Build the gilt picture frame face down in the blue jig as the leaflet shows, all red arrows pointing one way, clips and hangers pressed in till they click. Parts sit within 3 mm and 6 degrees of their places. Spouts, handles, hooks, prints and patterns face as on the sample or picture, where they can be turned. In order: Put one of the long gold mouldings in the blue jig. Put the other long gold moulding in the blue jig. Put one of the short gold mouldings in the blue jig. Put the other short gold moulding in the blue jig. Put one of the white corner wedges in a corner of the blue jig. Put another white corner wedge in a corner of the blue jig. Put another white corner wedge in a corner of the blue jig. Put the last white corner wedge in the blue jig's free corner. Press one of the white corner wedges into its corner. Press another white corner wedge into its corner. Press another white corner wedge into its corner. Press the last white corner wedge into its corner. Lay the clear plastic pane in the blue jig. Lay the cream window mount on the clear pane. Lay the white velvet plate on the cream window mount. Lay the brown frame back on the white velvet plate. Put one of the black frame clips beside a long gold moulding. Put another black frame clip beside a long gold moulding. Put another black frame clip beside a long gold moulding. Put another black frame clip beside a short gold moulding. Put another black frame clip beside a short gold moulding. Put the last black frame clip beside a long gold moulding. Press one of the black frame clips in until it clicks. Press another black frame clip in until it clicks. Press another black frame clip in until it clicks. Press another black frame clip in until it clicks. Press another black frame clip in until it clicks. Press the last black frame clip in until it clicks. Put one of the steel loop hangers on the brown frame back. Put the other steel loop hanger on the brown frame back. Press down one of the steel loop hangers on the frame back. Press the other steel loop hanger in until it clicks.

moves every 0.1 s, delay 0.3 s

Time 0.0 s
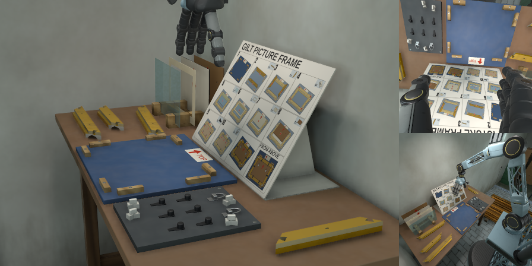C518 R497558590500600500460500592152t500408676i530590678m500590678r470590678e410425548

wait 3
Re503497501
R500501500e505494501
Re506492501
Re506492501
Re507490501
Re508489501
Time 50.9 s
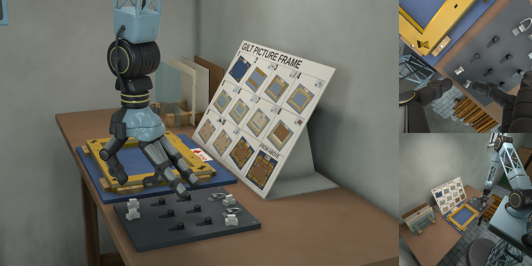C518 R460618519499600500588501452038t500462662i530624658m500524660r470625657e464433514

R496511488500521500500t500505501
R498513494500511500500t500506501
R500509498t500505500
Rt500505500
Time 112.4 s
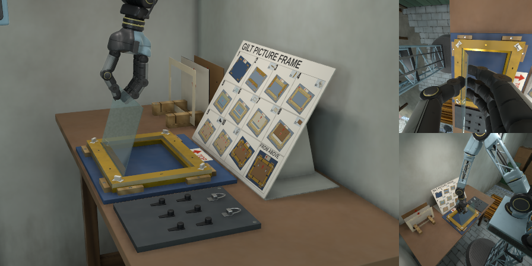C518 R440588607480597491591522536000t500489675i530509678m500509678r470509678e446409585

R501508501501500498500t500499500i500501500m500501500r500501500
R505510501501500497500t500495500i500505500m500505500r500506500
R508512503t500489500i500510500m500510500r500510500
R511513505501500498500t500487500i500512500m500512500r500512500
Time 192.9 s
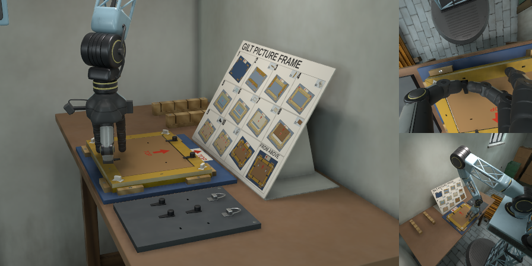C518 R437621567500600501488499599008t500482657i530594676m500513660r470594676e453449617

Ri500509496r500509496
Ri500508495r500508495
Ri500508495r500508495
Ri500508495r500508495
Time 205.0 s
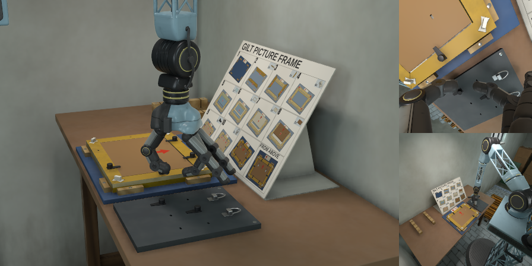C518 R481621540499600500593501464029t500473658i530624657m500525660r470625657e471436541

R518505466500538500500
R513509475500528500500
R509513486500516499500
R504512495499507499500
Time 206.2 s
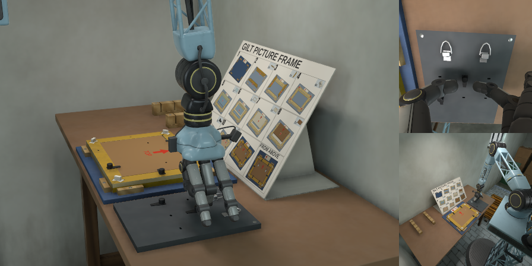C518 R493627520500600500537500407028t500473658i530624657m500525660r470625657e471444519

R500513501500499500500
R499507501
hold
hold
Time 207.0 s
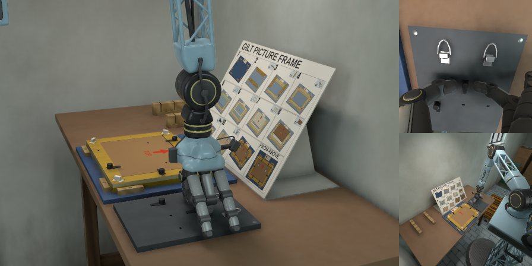C518 R493633520500600500539500408028t500473658i530624657m500525660r470625657e473450519

Rt500504500m500495500
Rt500504500m500495500
Rt500503500m500495500
Rt500503500m500495500
Rt500504500m500495500
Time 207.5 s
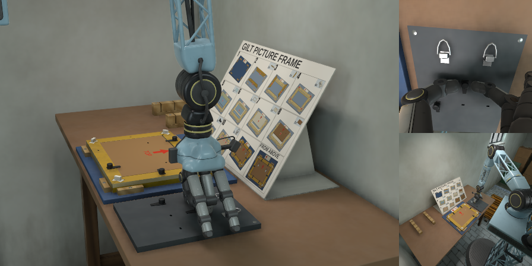C518 R493633520500600500539500408021t500477658i530624657m500521660r470625657e473450519

Rt500504499m500495499
Rt500500499m500498499
Rt500503497i500496504m500493496r500495504
Rt500506496i500493506m500488493r500493506
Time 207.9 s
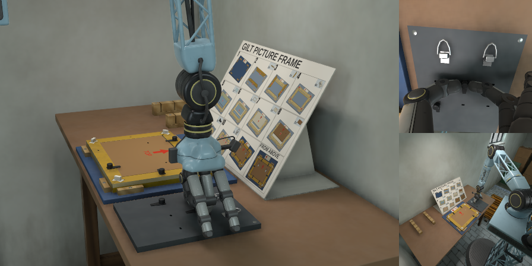C518 R493633520500600500539500408012t500480659i530624657m500515661r470625657e473450519

Rt500507496i500493506m500488493r500493506
R500495500t500508496i500492506m500487493r500492506
R500487501i500492506r500492506
R497479504500499500500i500492506r500492506
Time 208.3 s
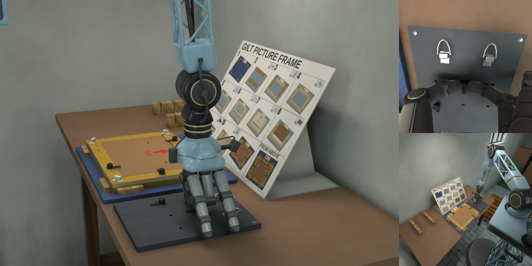C518 R493633520500600500539500408009t500481657i530621660m500513660r470621660e473450519

R493474510500497500500i500492505r500492505
R486476523500494500500i500492505r500492505
R478483539500490500500i500494504r500492505
R471490552500486501500i500493504r500492504
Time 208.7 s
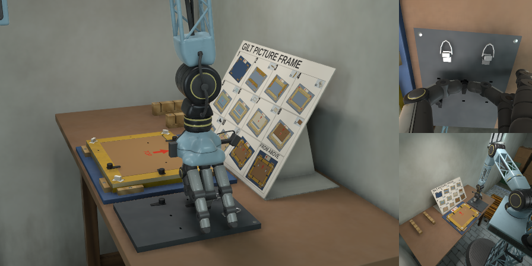C518 R493629520500600500539500408009t500481657i530612667m500513660r470612667e471446519

R470494557500484501500i500496502
R470495557500483500500
R471496556500483500500i500498501r500496502
R472496556500482500500
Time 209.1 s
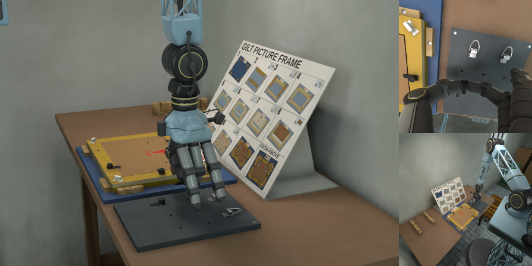C518 R485621534500600500551500414009t500481657i530603673m500513660r470602673e470437533

R474497556500481500500
R474497555500480500500
R474497556500479501500
R475496557500477500500
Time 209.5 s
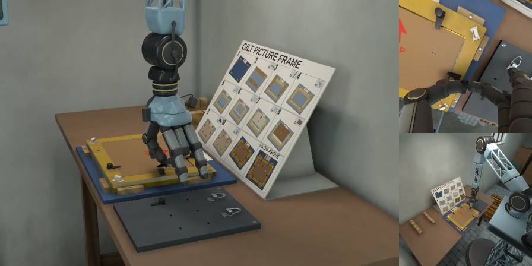C518 R473619557500600500570500429009t500481657i530600675m500513660r470596676e469434560

R475496558500476500500
R475496559500474500500
R476497560500473500500
R477497560501472500500
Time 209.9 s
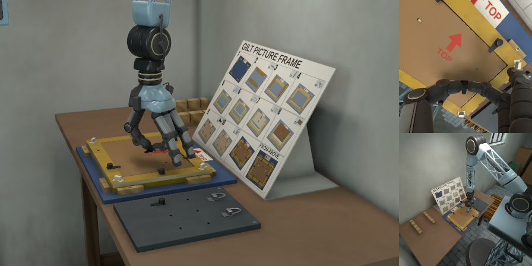C518 R462618580500600500588500453009t500481657i530599675m500513660r470595676e462433586

R477497560501471500500
R479498559501470500500
R480501555500471500500
R482506547500475500500
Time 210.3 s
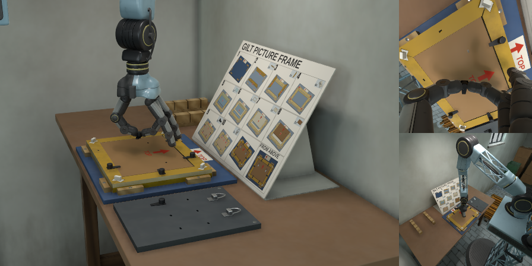C518 R452617604500600500599500490009t500481657i530599675m500513660r470595676e449432610

R488512531501483500500
R493515515501491500500
R498510504500497499500
hold
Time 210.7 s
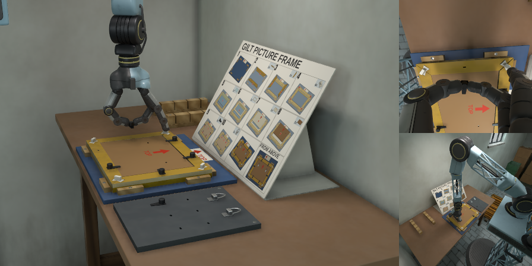C518 R443617626500600501596500529009t500481657i530599675m500513660r470595676e437432624

hold
R501500500501500500500
R501500500
hold
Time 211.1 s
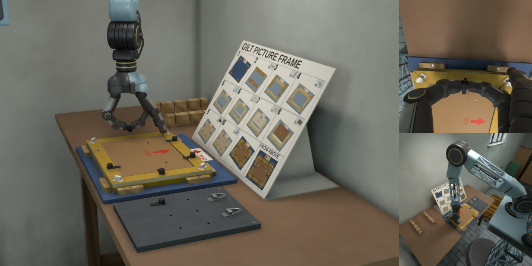C518 R441621630501600501593499538009t500481657i530599675m500513660r470595676e434436630

hold
Ri500504497r500504498
Ri500508495r500509496
Ri500508495r500509496
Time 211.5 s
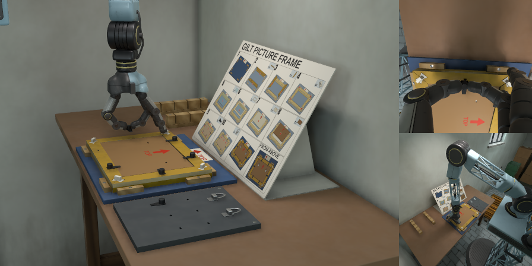C518 R441621630500600501593499538009t500481657i530599675m500513660r470595676e435436630

Ri500508495r500508495
Ri500508495r500508495
Ri500508495r500508495
Ri500508494r500508495
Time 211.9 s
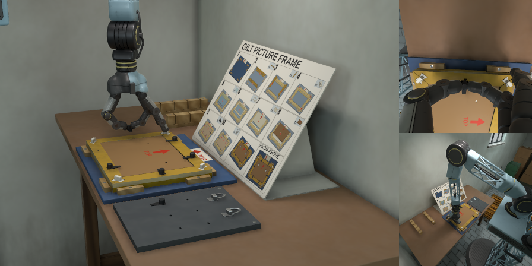C518 R441621630500600501593499538009t500481657i530605671m500513660r470603673e435436630

Ri500508494r500508494
Ri500508494
hold
hold
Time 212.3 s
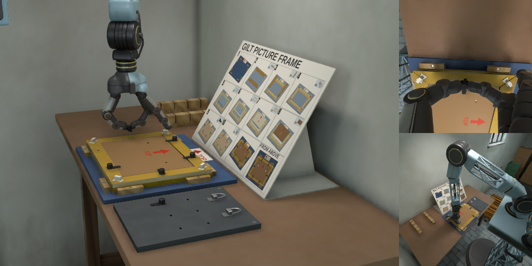C518 R441621630500600501593499538009t500481657i530615665m500513660r470612667e435436630

R501506499499501500500
R502512499
R502513499e500513507
R501509500e499510506
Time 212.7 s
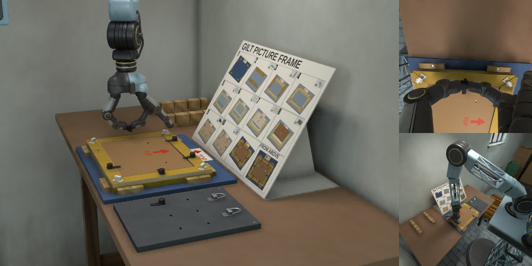C518 R441621630500600501593499538009t500481657i530623659m500513660r470618663e435436630

R499505499e499505504
Re500502502
R500500500
hold
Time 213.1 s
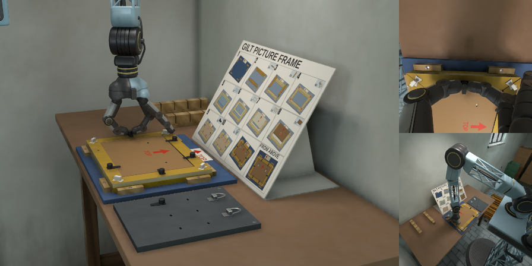C518 R442626630500600501593500537009t500481657i530623659m500513660r470618663e435441632

R500500500t500506497i500502498m500490495r500505496
Rt500502499i500501499m500496498r500502499
R500501499t500499500i500499500m500501500r500499501
hold
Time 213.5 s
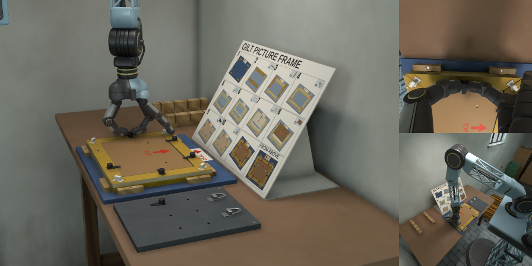C518 R442626630500600501593499537009t500481657i530623659m500513660r470618662e435441632

Rt500499500i500501499
Rt500499500m500500499r500501499
Rt500497500i500505496m500503500
Rt500492501i500505496m500509500r500504496
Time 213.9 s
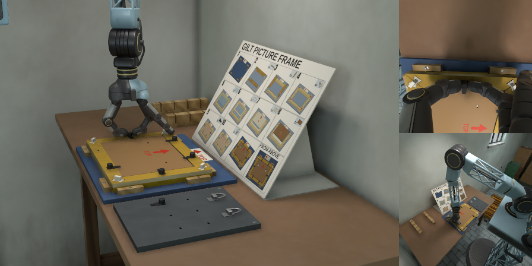C518 R442626630501600501593499537012t500480657i530618663m500515660r470618663e435441632

R500498500t500492500i500505496m500510500
R500490497500501500500t500495500m500507500
R502483492500504500500t500499500i500502498m500503500
R507484475500513500500
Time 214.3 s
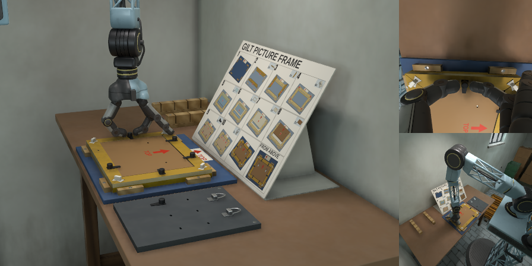C518 R442626630501600501593499537022t500475658i530622660m500520660r470617664e435441632

R512491457500523501500i500501499
R516497444500530501500e528498467
R518500439500532500500e531501463
R517502438499532500500e534503457
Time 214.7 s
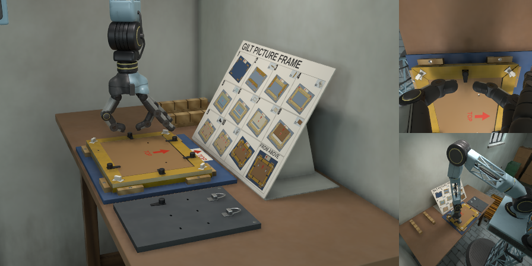C518 R444621623501600500597499525029t500473658i530624657m500525660r470616664e436436628

R518502437499532500500e536503450
R519502437500531501500e535503446
R518502437500530500500e533503441
R517502439500529500500e529503437
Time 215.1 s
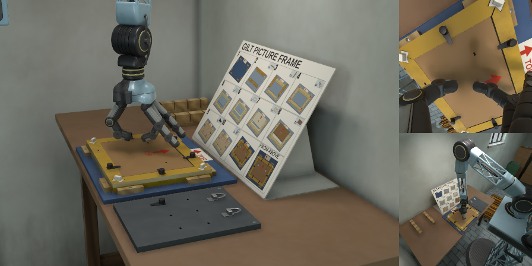C518 R451621599500600500598500480029t500473658i530624657m500525660r470616664e449436613

R516502440500528500500
R517502441500526500500
R517502441500525500500e517501435
R517502441500524500500
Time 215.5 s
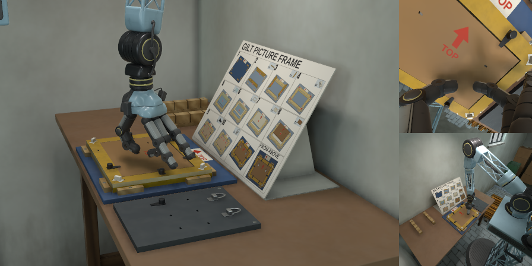C518 R458622574500600500581500441029t500473658i530624657m500525660r470616664e463437589

R517502441500522500500
R517502441500519500500
R517502443500515500500
R514506456499510500500
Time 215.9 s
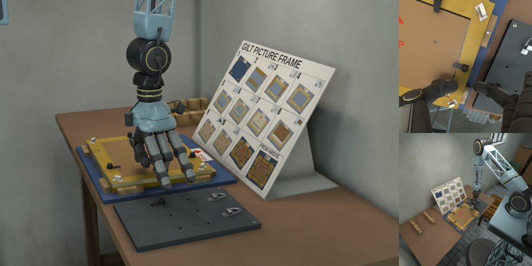C518 R466623550500600500556500417029t500473658i530624657m500525660r470616664e471438562

R509512473499506500500
R504512489
hold
hold
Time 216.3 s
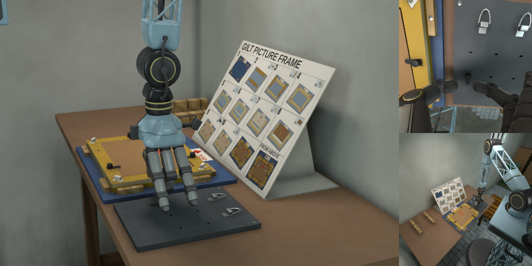C518 R472625530499600500539500408029t500473658i530625657m500525660r470616664e471439535

hold
R500507503500501500500
R499513504501502499500
R499516503501502499500
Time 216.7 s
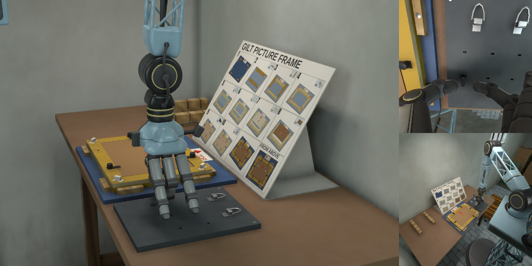C518 R473627528499600499537500407029t500473658i530625657m500525660r470616664e472442533

R500512501
R500508500
hold
Rr500507494
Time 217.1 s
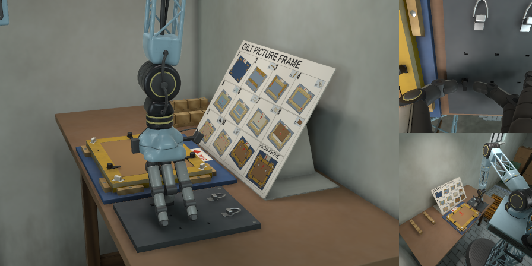C518 R472632529500600500535500406029t500473658i530625657m500525660r470616664e474446533

Rr500508493
Rt500502500m500498500r500509492
Rt500505500m500495500r500506495
hold
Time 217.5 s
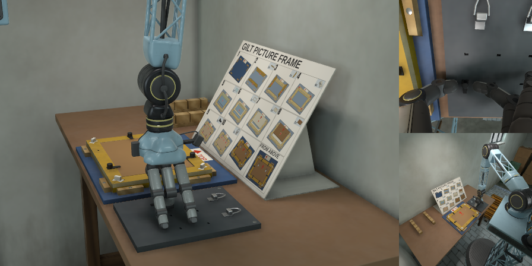C518 R472633529500600500535500406029t500473658i530625657m500525660r470618663e475448535

Rt500504500m500495500
Rt500503500m500495500
Rt500503500m500495500
Rt500503500m500495500
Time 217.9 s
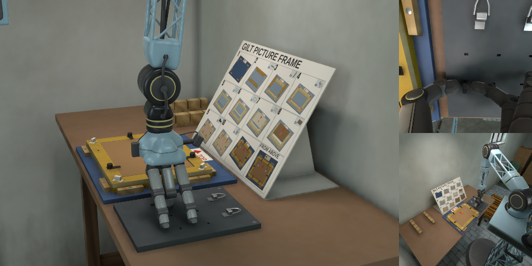C518 R472633529500600500535500406020t500477658i530625657m500521660r470624657e475448534

Rt500504500m500495500
Rt500504500m500499500
Rt500501499m500497499
Rt500503497i500495504m500492495r500497503
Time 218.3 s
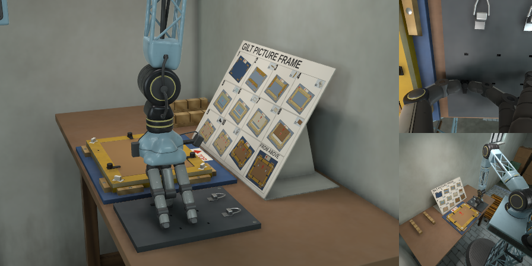C518 R472633529500600500535500406012t500480658i530625657m500515660r470625657e475448533

Rt500506495i500493506m500487492r500493506
R500498500i500493506m500487493r500492507
R499491501t500507496i500492506m500487493r500492506
R499482501500499500500t500507497i500492506r500492506
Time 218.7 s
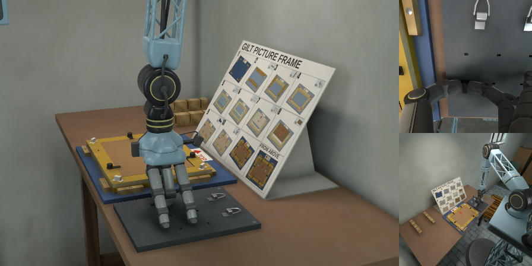C518 R472633529500600500535500406010t500481658i530622659m500514660r470623658e475448533

R497476505500494500500i500492506r500492506
R494476511500487500500i500492505r500492505
R488481522500474501500i500492505
R483487531499463501500i500493504e497489550
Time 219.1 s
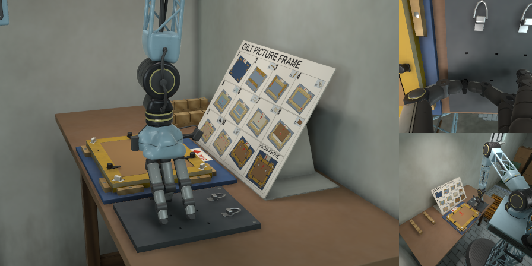C518 R472628529500600500536500407009t500481657i530613667m500514659r470613666e473445533

R480493536499457500500i500493504r500494503e498496564
R479495537500456500500m500487493r500493504e497498563
R478495535500456500500e495499554
R478495535500456500500i500497501r500495502e492498550
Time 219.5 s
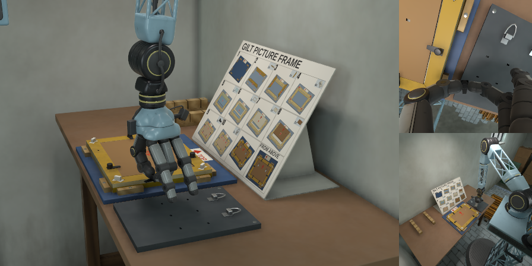C518 R467621538500600500570500429009t500481657i530604672m500514659r470606671e471437544

R477496536500455500500e490499547
R476496538500455500500i500498501r500497501e489499544
R476497537499455500500i500497501r500497501e488499542
R476497536500455500500e486499541
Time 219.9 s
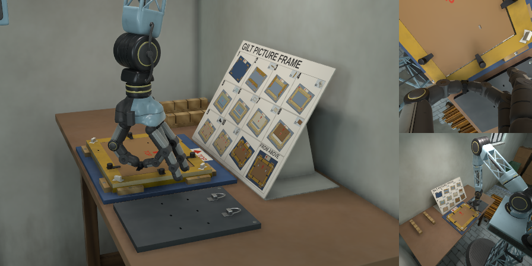C518 R458619553500600500599500484009t500481657i530598675m500513660r470598675e469436568

R475497536500454500500e485499540
R475497537500454500500e483499540
R474498536500454500500e482499539
R473498536500455500500e480500538
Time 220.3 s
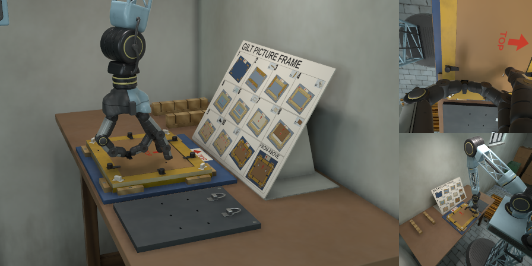C518 R448618568500600500588500547009t500481657i530595676m500513660r470595676e463436586

R473498537500455500500e479499536
R473498537500455500500e478499535
R473499536500455500500e475500536
R474501533501457500500
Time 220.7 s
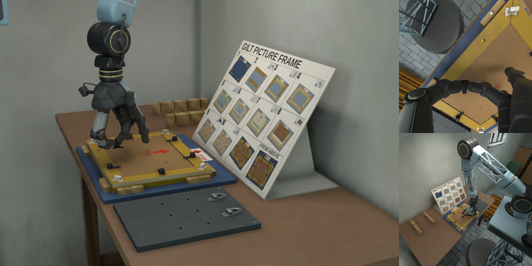C518 R437617583500600501542499591009t500481657i530595676m500513660r470594676e455436603

R476505529501463500500
R483511520500474500500
R491513511500486500500
R497509503
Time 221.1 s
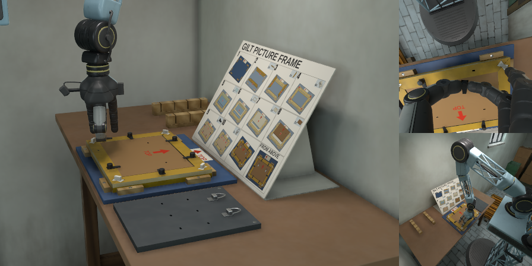C518 R426617597500600501481499598009t500481657i530595676m500513660r470594676e445436619

R500503500500498500500
hold
hold
Ri500509496r500508496
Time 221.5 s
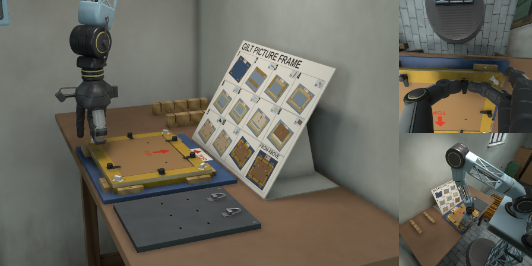C518 R423621601499600501463499593009t500481657i530595676m500513660r470594676e438441629

Rr500509496
Ri500509495r500509496
Ri500508495r500508495
Ri500508495r500508495
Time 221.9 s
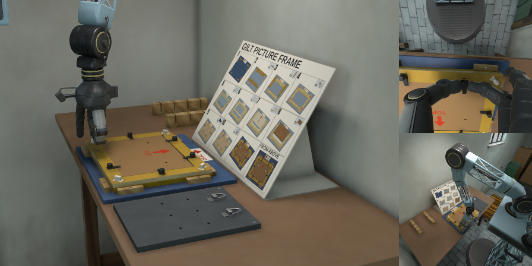C518 R423621601500600501462499593009t500481657i530599674m500513660r470598674e437441630

R500500500i500508495r500508495
Ri500508494r500508495
Ri500508494r500508494
hold
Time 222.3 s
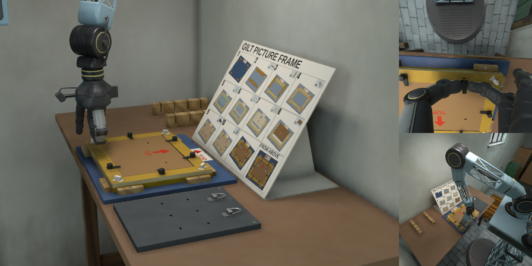C518 R423621601500600501462499593009t500481657i530609668m500513660r470609669e437441630

hold
R501506499500502500500
R501512499500503501500
R501513499
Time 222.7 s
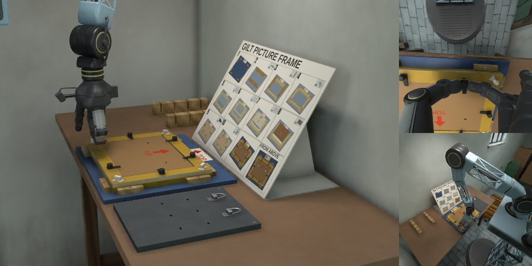C518 R422621601500600501462499593009t500481657i530618662m500513660r470617663e437441630

R500509499
R500505500
hold
hold
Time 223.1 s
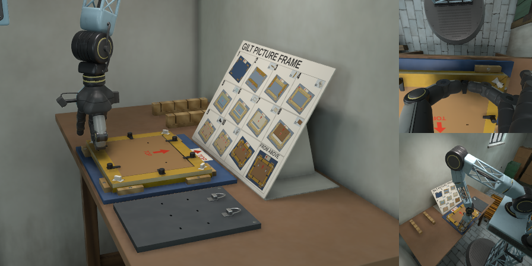C518 R423625601499600501465499594009t500481657i530618662m500513660r470618662e440445630

hold
hold
hold
Rt500504499i500503498m500493497r500502498
R500501500t500500499i500499500m500499500r500499500
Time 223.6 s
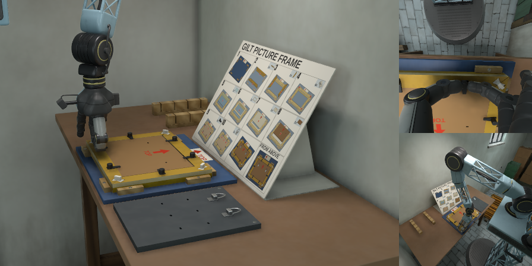C518 R423626601499600501465499594009t500481657i530618662m500513659r470618662e440446630

Rt500499500i500499501m500501500r500500501
Rr500500501
Rt500499500m500501500
Rt500499500
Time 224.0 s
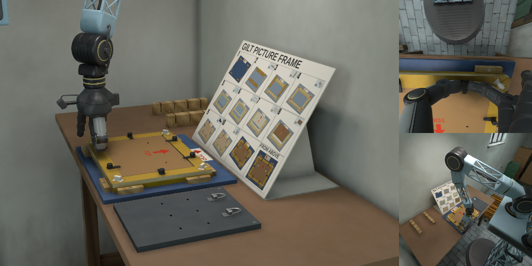C518 R423626601499600501465499594010t500481657i530618662m500514660r470618661e440446630

Rt500495500m500505499
R500499500t500490501i500503497m500510499r500503497
R500492500t500493500i500505496m500508500r500504496
R500484500t500497500i500505496r500505496
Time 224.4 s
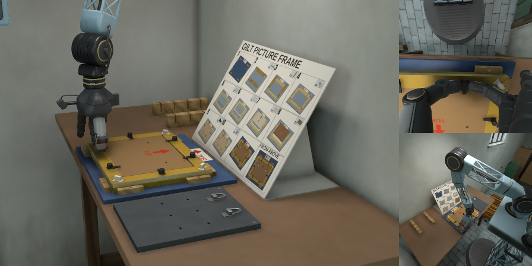C518 R423626601499600501465499594013t500479657i530618662m500516660r470619662e440446630

R500480500r500504497
R500482500t500501500i500501499
R500489500i500501499
R500496500
